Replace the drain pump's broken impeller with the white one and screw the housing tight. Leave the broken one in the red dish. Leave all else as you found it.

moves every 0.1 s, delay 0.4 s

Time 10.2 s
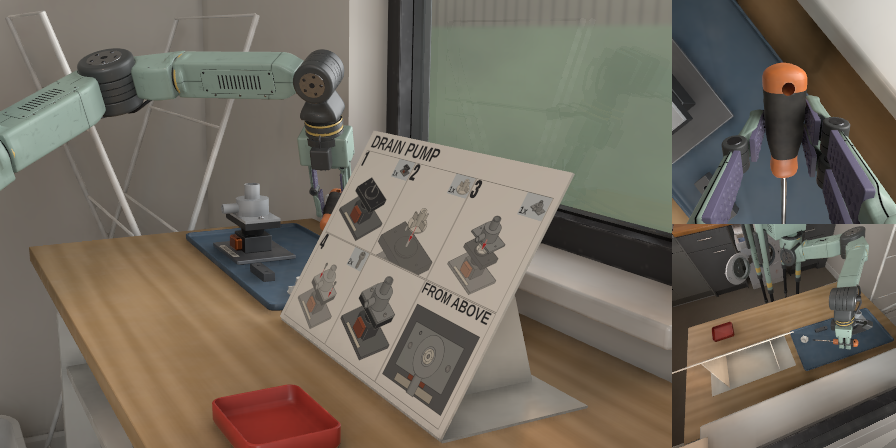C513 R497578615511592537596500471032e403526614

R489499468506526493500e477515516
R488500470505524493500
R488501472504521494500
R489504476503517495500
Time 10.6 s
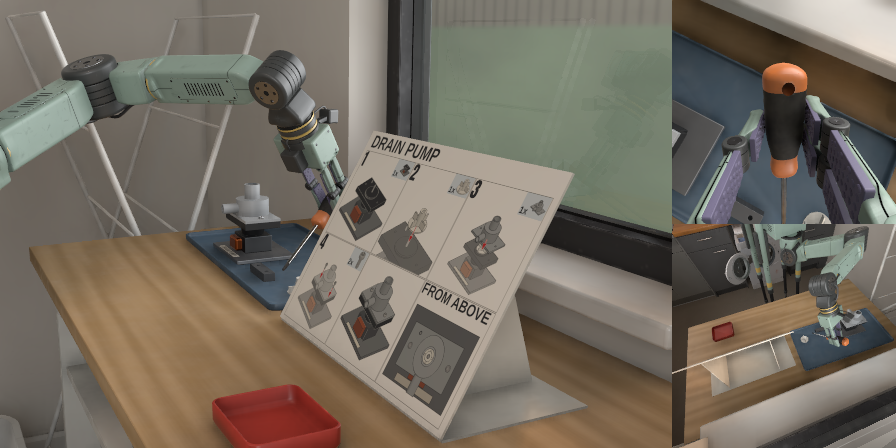C513 R496575603536584541575500433032e395528620

R491505482501512496500
R495503490500507498500
R498501497
hold
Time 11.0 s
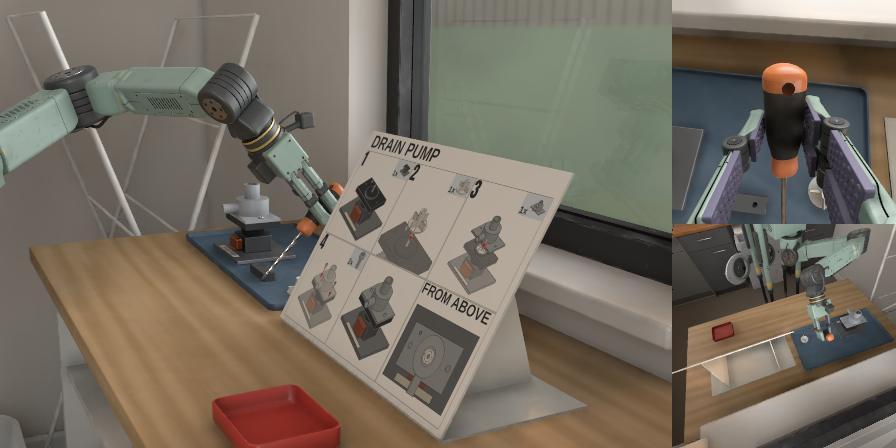C513 R491575591556576532549500413032e385533625

hold
hold
hold
R500501500
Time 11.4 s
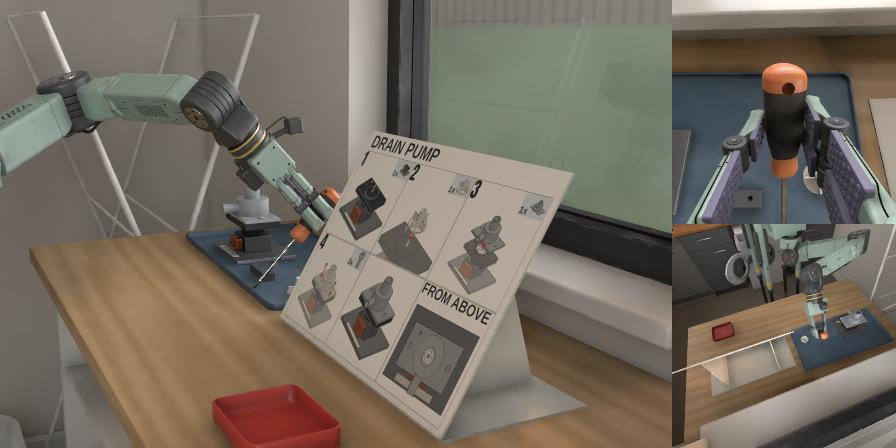C513 R489576587561574527541500409032e381535627

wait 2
R497501499
R493501497
R492498496499499503500
R493495497498499506500
R492492495496500508500
R489490494495500510500
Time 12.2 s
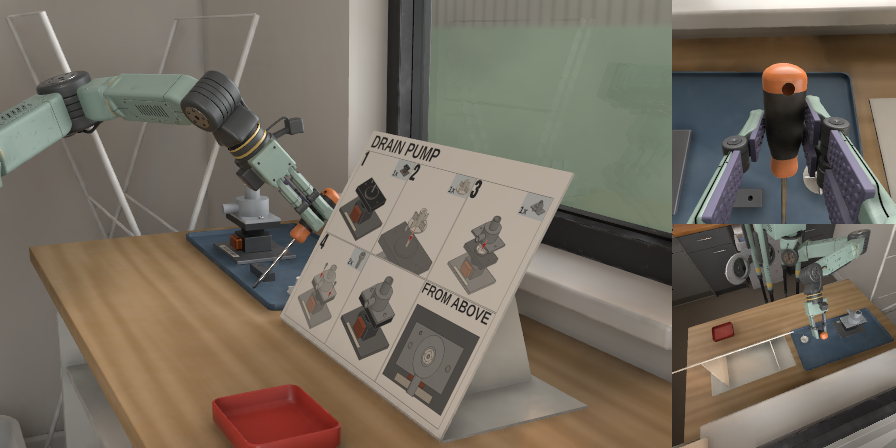C513 R489576587561574527541500409032e381535627

R488490494495500511500
R488490494495500512500
R486490493494499512500
R485490493493499513500
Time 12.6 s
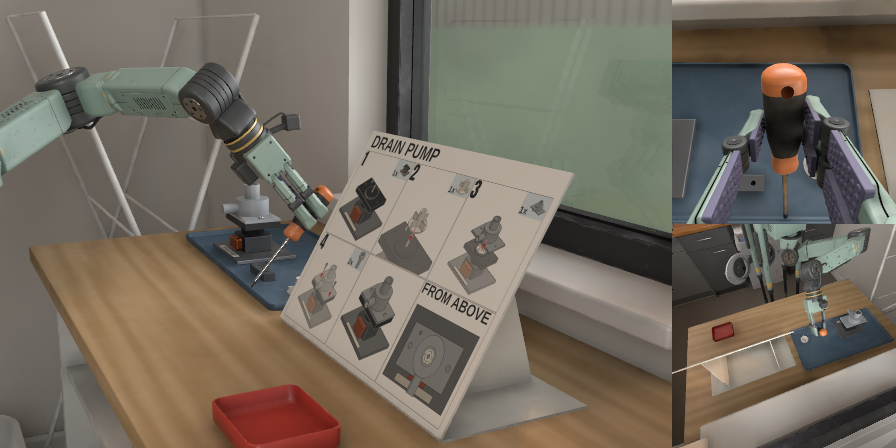C513 R486574586556578526542500409032e381533627

R484491492493500513500
R484492492494500514500
R483494493494500514500
R483495494495500514500
